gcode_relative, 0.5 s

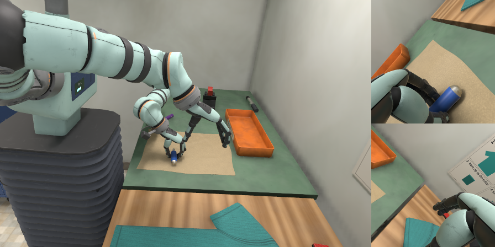R 505 -244 1037, 0 0 -100, 100 0 0, 81, tips 13 -10 103, 18 89 104, 3 90 105. L 420 -52 837, 1 0 -100, -100 -8 -1, 18, tips 13 -22 105, 18 -53 106, 3 -53 106. Base. Camera 455 -740 1357, 0 87 -49, 100 4 6

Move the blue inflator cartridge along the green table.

T1 G91 G1 X-0.1 Y0.0 Z0.0
T2 G91 G1 X0.0 Y0.0 Z0.0 A0.0 B0.0 C0.0 S27.2
T2 M100 (thumb) -0.2 7.3 0.5
T2 M100 (index) -0.3 -7.2 0.3
T2 M100 (middle) -0.1 -7.0 0.2
